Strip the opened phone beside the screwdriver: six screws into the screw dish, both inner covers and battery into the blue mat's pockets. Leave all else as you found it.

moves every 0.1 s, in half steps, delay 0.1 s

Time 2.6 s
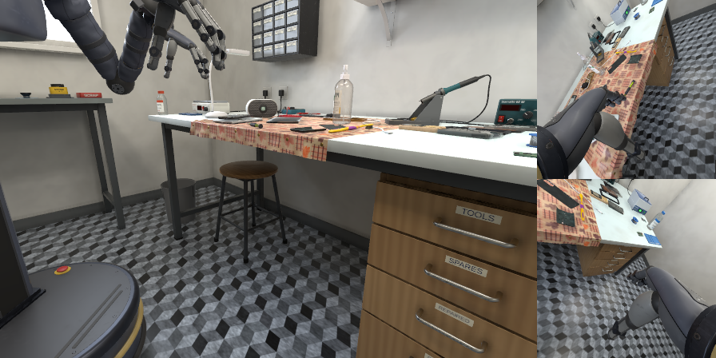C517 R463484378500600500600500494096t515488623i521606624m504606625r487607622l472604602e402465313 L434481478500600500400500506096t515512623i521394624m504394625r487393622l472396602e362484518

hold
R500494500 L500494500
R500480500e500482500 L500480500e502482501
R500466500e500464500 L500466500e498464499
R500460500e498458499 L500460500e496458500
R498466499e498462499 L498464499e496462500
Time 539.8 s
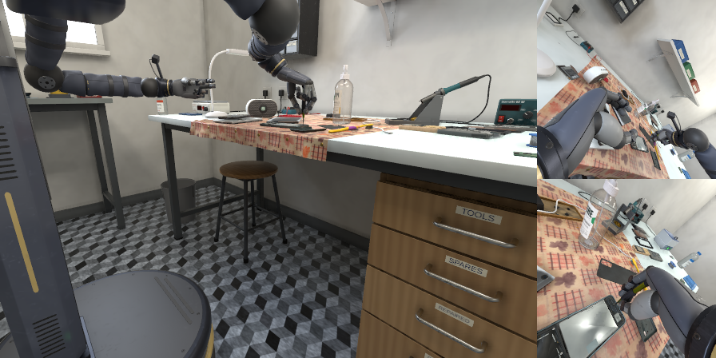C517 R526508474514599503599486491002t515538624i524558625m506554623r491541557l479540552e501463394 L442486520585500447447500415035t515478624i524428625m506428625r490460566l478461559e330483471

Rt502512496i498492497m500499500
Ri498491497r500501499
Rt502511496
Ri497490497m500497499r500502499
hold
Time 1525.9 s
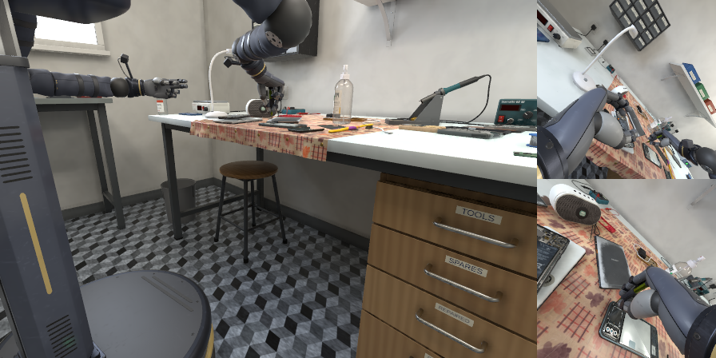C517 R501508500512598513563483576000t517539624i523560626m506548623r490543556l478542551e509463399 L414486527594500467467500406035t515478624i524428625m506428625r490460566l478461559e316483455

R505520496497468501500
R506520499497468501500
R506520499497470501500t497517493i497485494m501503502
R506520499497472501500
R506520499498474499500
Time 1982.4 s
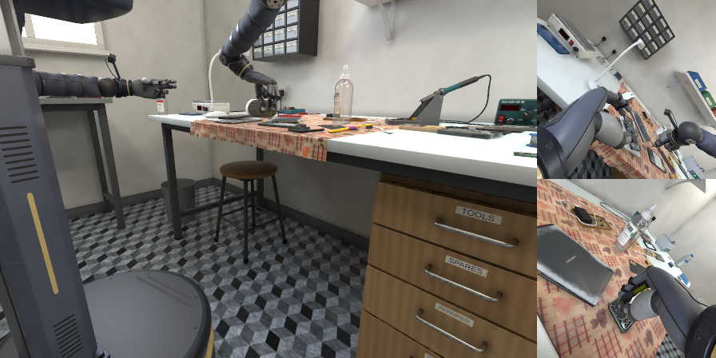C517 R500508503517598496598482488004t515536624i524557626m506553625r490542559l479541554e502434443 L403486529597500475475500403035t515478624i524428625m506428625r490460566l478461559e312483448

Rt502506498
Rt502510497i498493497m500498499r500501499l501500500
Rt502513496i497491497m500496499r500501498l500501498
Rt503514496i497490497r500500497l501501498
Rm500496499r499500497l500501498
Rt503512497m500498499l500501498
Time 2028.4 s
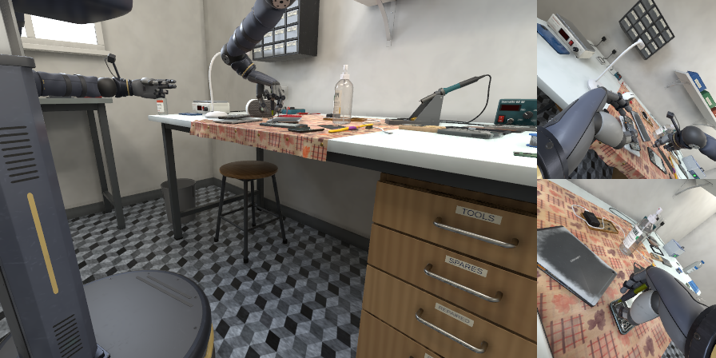C517 R501508503516599500599484498022t515528624i524566625m506566625r490541566l479539560e506435439 L403486529597500475475500403035t515478624i524428625m506428625r490460566l478461559e312483448

hold
Rt500504500i500495500m500495500
hold
Rt500504500i500495500m500494500
Rt500504500i500495500m500494500
Ri500495500m500495500
Rt500503501i500495500
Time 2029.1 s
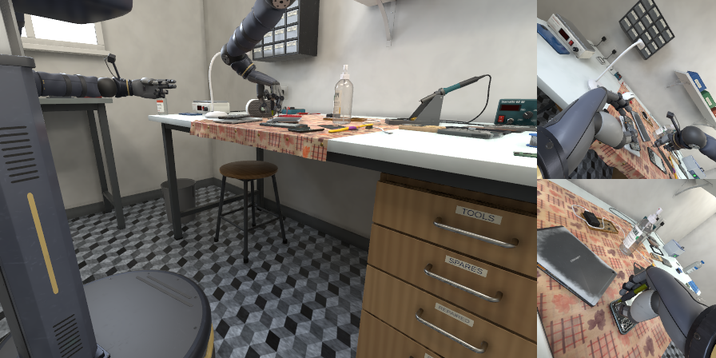C517 R501508503516599500599484498012t515533624i524560626m506559626r490541566l479539560e506435439 L403486529597500475475500403035t515478624i524428625m506428625r490460566l478461559e312483448

Rt500504500i500500499
Rt500502499i499497499m500498499r500500499
R499518497t501508496i499494497m500494497r500500498l500501498
Rt501514494i498490497m500491496r500500497l501500497
R499520497499496502500t502517493i498489496m500491495r500500497l501501497
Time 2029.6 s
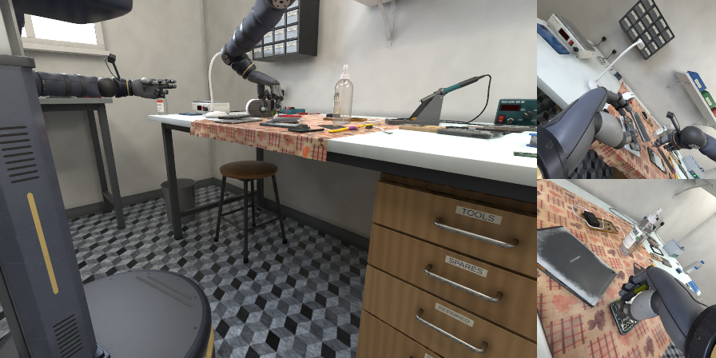C517 R501508503516599500599484498006t515536624i524558625m506556625r490541566l478539559e506435439 L403486529597500475475500403035t515478624i524428625m506428625r490460566l478461559e312483448

R499520497499492502500r500500497l501501497
R499520497498488503500m499492496r500500497
R499520497498482503500r500500497l500500498
R500520496499478502500t502516494r500500497l500500498
R500520496499474502500l500500498
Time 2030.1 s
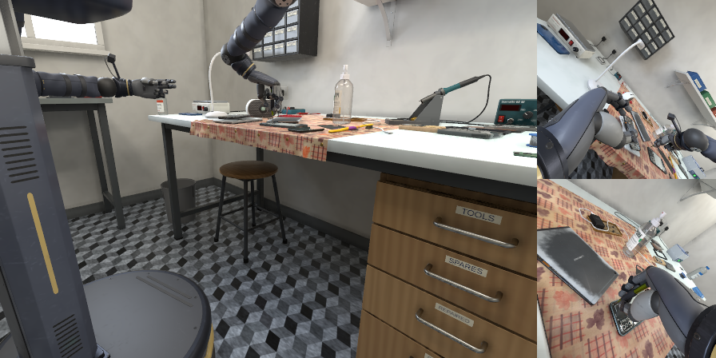C517 R501508502516599501599484506002t515538623i524557625m506553624r490541561l479540555e508435437 L403486529597500475475500403035t515478624i524428625m506428625r490460566l478461559e312483448

R500520496498470503500r500501497l500501498
R500520496498466503500
R500520496499464502500e522486476
R502520494499462502500t502517494i497489496m500494497r500501498l500501499
R502520494496460502500
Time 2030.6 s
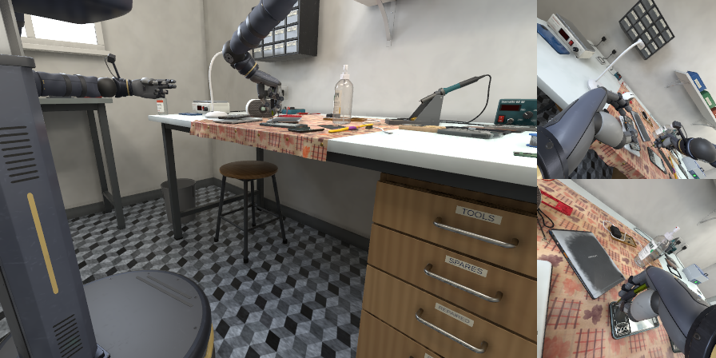C517 R502508502515599506593484534001t516538623i524557625m505552624r490541557l478541552e514431431 L403486529597500475475500403035t515478624i524428625m506428625r490460566l478461559e312483448

R500520496496460502500
R502520494499460502500
R502520494499458502500t501516494i498489496r499501500
R503520495497458501500t501515494e517484473
R503520495496460502500t501514495m500496498e515482476
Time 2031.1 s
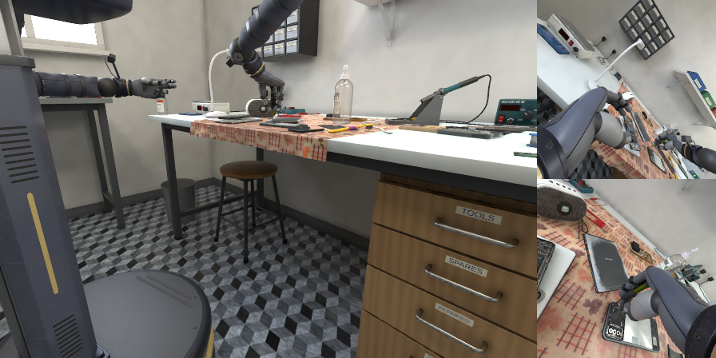C517 R502508502512599511573484566001t516538623i524558626m506551623r490542556l478542551e520427422 L403486529597500475475500403035t515478624i524428625m506428625r490460566l478461559e312483448

R502520497496460502500
R502520494497460501500t501513495i498490497
R502520494499460502500m500497498
R503520495498460503500
R502520497496460502500t500512496
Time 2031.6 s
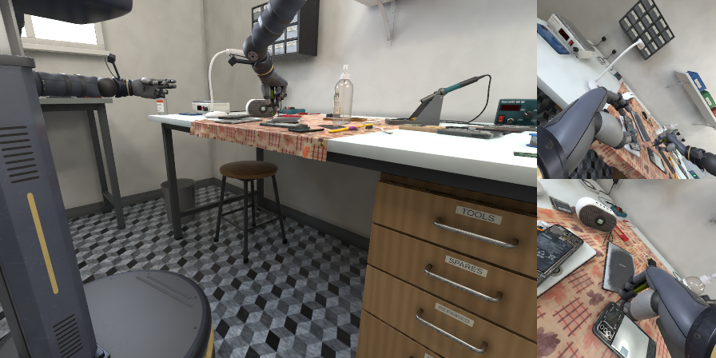C517 R502508501508599514544484588001t516538623i524558626m506551623r490543556l478542551e525422415 L403486529597500475475500403035t515478624i524428625m506428625r490460566l478461559e312483448

R502520497497462501500i498491497e506488487
R503520495497464501500t500511496m500497499e503486495
R503520495497468501500
R502520497497474501500
R500520496496478502500t500510497
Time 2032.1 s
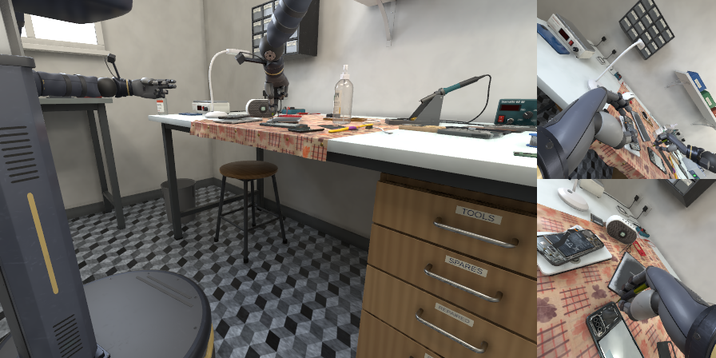C517 R503508501503599516512484598002t516538624i524558626m506551624r490543556l478542551e527417411 L403486529597500475475500403035t515478624i524428625m506428625r490460566l478461559e312483448

R500520496496480502500m500498499
R500520496499484502500
R500520496499490502500t501509497i499492497
Rt501508497
Ri498493497m500499499
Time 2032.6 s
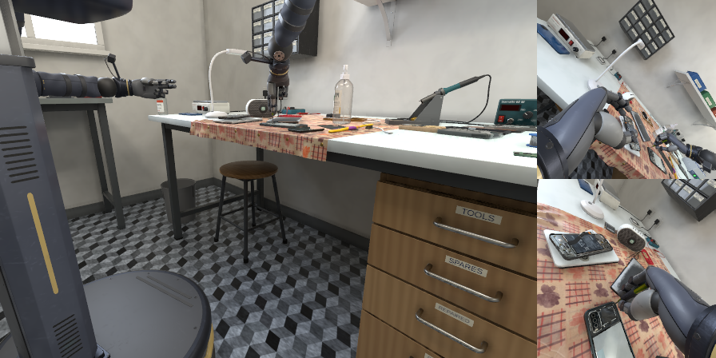C517 R503508501500599516496484599002t516538624i524558626m506551624r490543556l478542551e527415411 L403486529597500475475500403035t515478624i524428625m506428625r490460566l478461559e312483448

Ri498493498
Rt501510497m500498499
Rt501513495i498490497m500496498
Rt501514495i498490496m500495498
Rt501507498i499495498m500498499
R499516497t500499500i500501500m500501500
R499516497497510501500t500498500i500502500m500502500
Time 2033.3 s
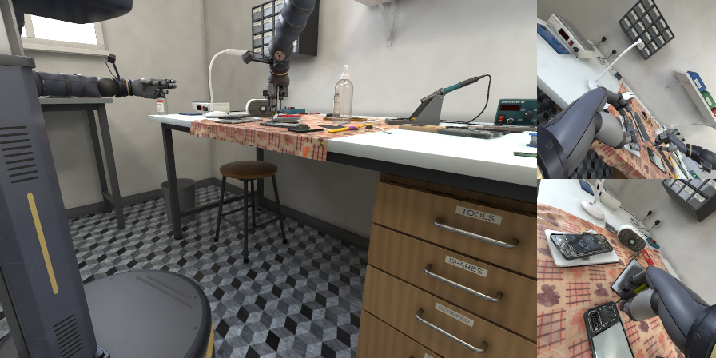C517 R503508501500599516496484599002t516538624i525557626m506551624r490543556l478542551e527415411 L403486529597500475475500403035t515478624i524428625m506428625r490460566l478461559e312483448

R497516498497528501500t500497500i499503500m500503500
R495516497497550501500t500496500i499504500m500504500e496534502
R494516498497570501500t500492501i500508500m500511501r500499502l500499501e489540521
R496516500499582502500t499494500i500506499m500513501r500500504l500498504e480544539
R496516500499584502500t499496500i500503499m500511501r500499504l500499503e472546551
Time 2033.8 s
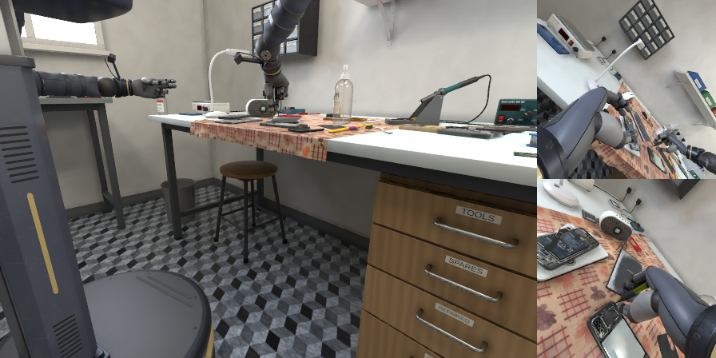C517 R502508501505599515530484594013t516532624i524563626m506557624r490543557l478541552e526420412 L403486529597500475475500403035t515478624i524428625m506428625r490460566l478461559e312483448

R496516500497584501500m500504501l501499505e462540566
R496516500497586501500r501497504l501499504e455542571
R496516502497586501500m501498500l501499504e447544571
R496516502497584501500r500499505e442544567
R496516502497576501500r500500502e444540557
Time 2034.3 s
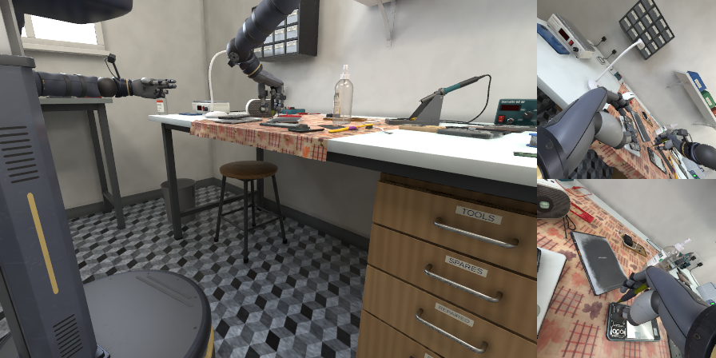C517 R502508502513599508589485543023t515528624i524566625m506566625r490540563l479539558e516430428 L403486529597500475475500403035t515478624i524428625m506428625r490460566l478461559e312483448

R497516501497562501500e452532545
R498516499497540501500r500500501e466520530
R498516499497518501500
hold
R501516498
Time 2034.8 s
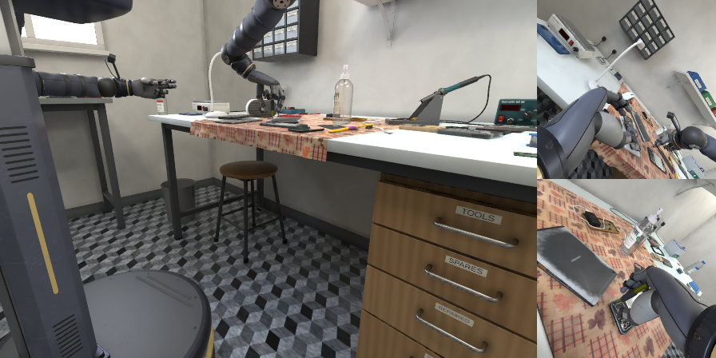C517 R501508503515599500599485498023t515528624i524566625m507566625r490540566l479539559e506435438 L403486529597500475475500403035t515478624i524428625m506428625r490460566l478461559e312483448

hold
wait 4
Rt500504500i500496500m500495500
hold
Ri500496500m500495500
Rt500503500i500496500m500495500
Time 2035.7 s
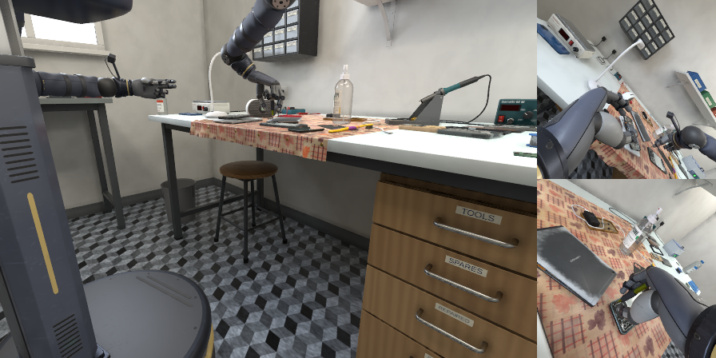C517 R501508503516599500599484497017t515531624i524564625m507562625r490540566l479539559e506435439 L403486529597500475475500403035t515478624i524428625m506428625r490460566l478461559e312483448

Rt500503500i500496500m500495500
Ri500496500
Rt500503500i500495500m499500500
Rt500503501i499500500
Rt500501501i499499500m500499500
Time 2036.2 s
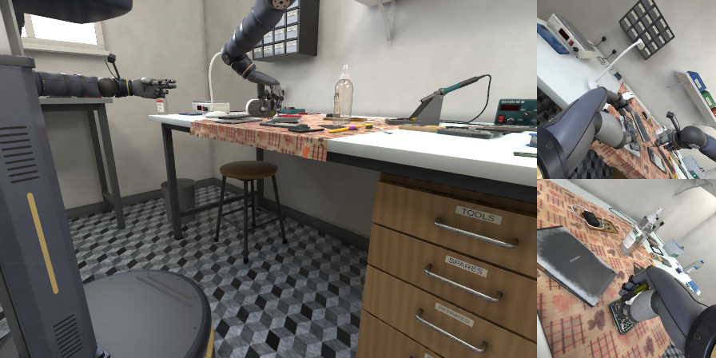C517 R501508503516599500599484497008t515535624i524559626m507558626r490540566l479539559e506435439 L403486529597500475475500403035t515478624i524428625m506428625r490460566l478461559e312483448

Rt500505498i499496498m500495498r500501499
Rt501512494i499492497m500492496r500500497l500500498
Rt502517492i498489496m499490495l501500497
Rt502516494r500500497
R498518499r500500497l501501497
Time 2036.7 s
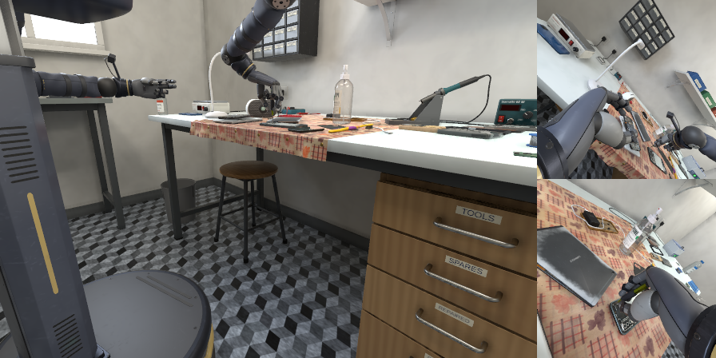C517 R501508503516599500599484497004t515538623i524557625m506555624r490540564l479539557e506435439 L403486529597500475475500403035t515478624i524428625m506428625r490460566l478461559e312483448

R501520498499496502500t502516494m500495498r500500497
R501520498499492502500i498489496r500500497l500500498
R499520497499488502500t502516494i498490496m500494497r500500497l500500498
R500520496499482502500
R502520497498478503500
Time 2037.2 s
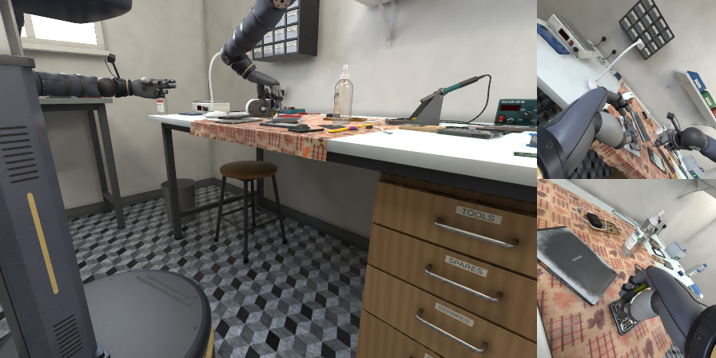C517 R501508502516599501599484503002t515538623i524557625m506553624r491540560l479540554e507435438 L403486529597500475475500403035t515478624i524428625m506428625r490460566l478461559e312483448

R500520496498474503500r500501498l500501498
R500520496499470502500
R500520496499466502500
R500520496499464502500r499501499l500501499e522488476
R500520496498462503500
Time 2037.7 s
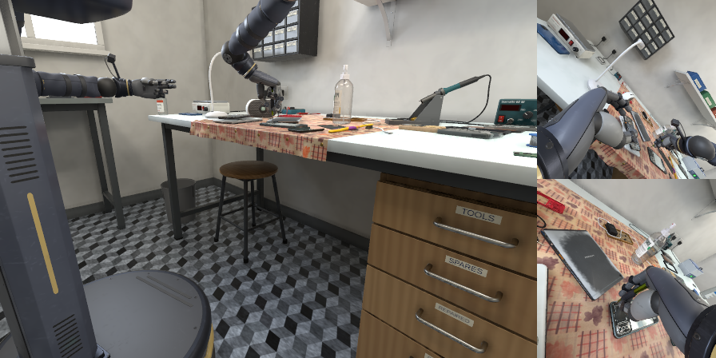C517 R501508502515599505595484528002t515538623i524558625m506552623r491541557l479541551e513433432 L403486529597500475475500403035t515478624i524428625m506428625r490460566l478461559e312483448

R502520494496460502500
R502520494497458501500r500502499
R500520496499460502500
R503520495498460503500e519488470
R503520495496460502500e518484471
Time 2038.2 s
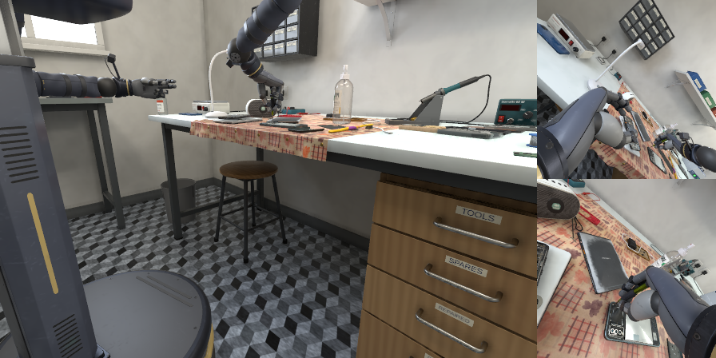C517 R502508502513599510578484560001t516538623i524558625m506552623r490542556l478542551e519428424 L403486529597500475475500403035t515478624i524428625m506428625r490460566l478461559e312483448

R500520496497460501500
R502520494499458502500
R503520495498458503500
R502520497496460502500
R502520497497460501500e509488482
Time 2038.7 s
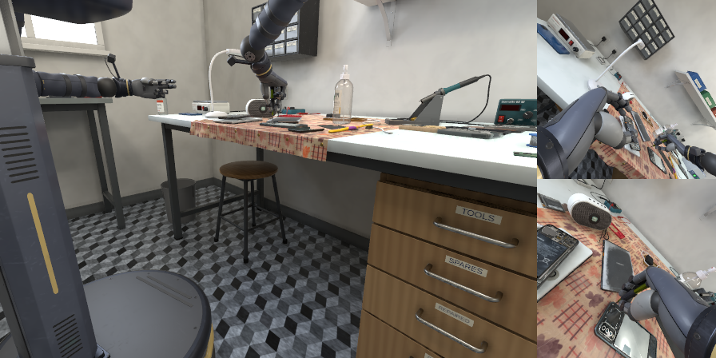C517 R502508502508599514550484585001t516538623i524558625m506552623r490543556l478542551e524424415 L403486529597500475475500403035t515478624i524428625m506428625r490460566l478461559e312483448

R503520495499460502500e508486484
R503520495499462502500
R502520497497466501500
R502520497497468501500
R502520497497472501500
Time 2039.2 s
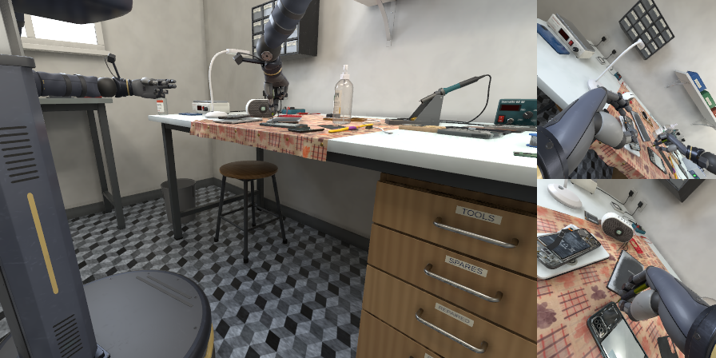C517 R502508501504599516518484597001t516538623i524558625m506552623r490543556l478542551e526419411 L403486529597500475475500403035t515478624i524428625m506428625r490460566l478461559e312483448

R502520497496478502500
R500520496496482502500
R500520496497484501500
R500520496497488501500
hold
